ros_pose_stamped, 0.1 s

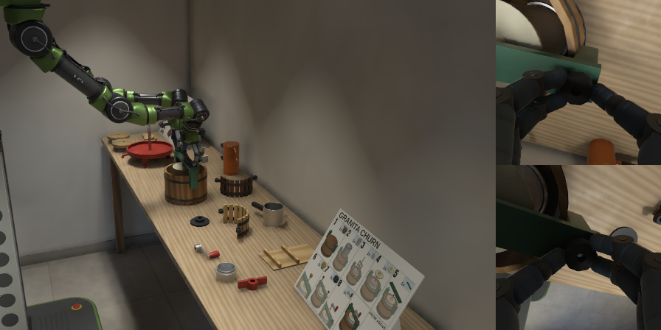R 669 -104 1009, 6 -13 -99, 44 -89 14, 20, tips 0 -19 144, 12 18 146, -12 18 146. L 671 112 1008, 2 -14 -99, -9 99 -14, 19, tips 0 18 144, 12 -18 146, -12 -17 146. Base. Camera 32 -2091 1753, 39 86 -34, 91 -41 2
right_pose: {position: {x: 0.6692, y: -0.1041, z: 1.0086}, orientation: {x: 0.971, y: 0.229, z: 0.013, w: 0.068}}
right_gripper: {position: 0.0196}
right_thumb: {thumb_x: 0.0000, thumb_y: -0.0187, thumb_z: 0.1441}
right_index: {index_x: 0.0115, index_y: 0.0183, index_z: 0.1461}
right_middle: {middle_x: -0.0115, middle_y: 0.0177, middle_z: 0.1458}
left_pose: {position: {x: 0.6709, y: 0.1120, z: 1.0084}, orientation: {x: -0.046, y: 0.996, z: -0.071, w: 0.005}}
left_gripper: {position: 0.0187}
left_thumb: {thumb_x: 0.0000, thumb_y: 0.0184, thumb_z: 0.1436}
left_index: {index_x: 0.0115, index_y: -0.0180, index_z: 0.1455}
left_middle: {middle_x: -0.0115, middle_y: -0.0168, middle_z: 0.1456}
base: {forward: 0.0000, left: 0.0000, turn_left: 0.000}

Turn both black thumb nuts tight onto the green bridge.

right_pose: {position: {x: 0.6678, y: -0.1042, z: 1.0094}, orientation: {x: 0.977, y: 0.203, z: 0.014, w: 0.070}}
right_gripper: {position: 0.0048}
right_thumb: {thumb_x: 0.0000, thumb_y: 0.0023, thumb_z: 0.1351}
right_index: {index_x: 0.0115, index_y: -0.0017, index_z: 0.1381}
right_middle: {middle_x: -0.0115, middle_y: 0.0007, middle_z: 0.1388}
left_pose: {position: {x: 0.6697, y: 0.1128, z: 1.0093}, orientation: {x: -0.011, y: 0.997, z: -0.071, w: 0.002}}
left_gripper: {position: 0.0042}
left_thumb: {thumb_x: 0.0000, thumb_y: -0.0016, thumb_z: 0.1356}
left_index: {index_x: 0.0115, index_y: 0.0000, index_z: 0.1385}
left_middle: {middle_x: -0.0115, middle_y: 0.0002, middle_z: 0.1386}
base: {forward: 0.0002, left: 0.0000, turn_left: 0.000}
